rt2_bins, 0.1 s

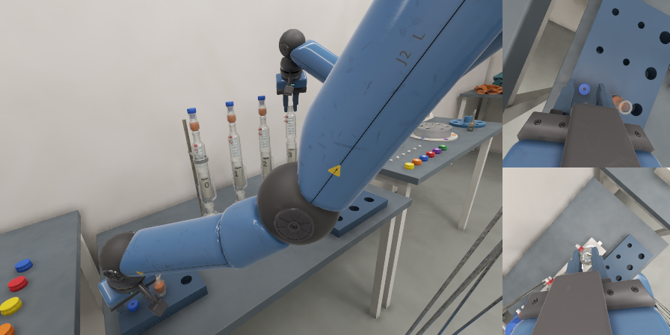R 667 -118 386, 39 -32 -86, -64 -77 0, 21. L 558 527 62, 49 8 -87, 17 -98 1, 43. Camera 41 509 533, 76 -53 -39, -60 -80 -9

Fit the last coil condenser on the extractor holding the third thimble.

0 128 128 123 128 128 128 224 128 129 124 128 128 128 137
